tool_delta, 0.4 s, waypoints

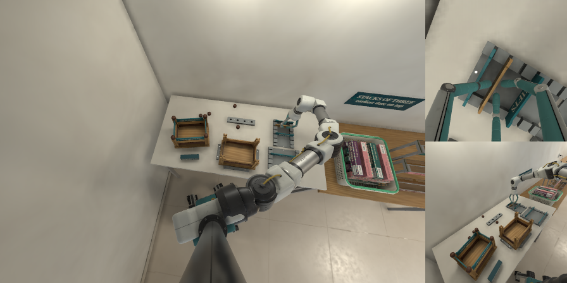R 544 1089 580, 0 100 0, -15 0 -99, 22, tips 0 -17 200, 15 9 199, -15 9 200. Base. Camera 1133, -1 92 38, 100 1 0

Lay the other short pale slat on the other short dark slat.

R500500505500500500494t500505500i496498500m504497500 B500500500
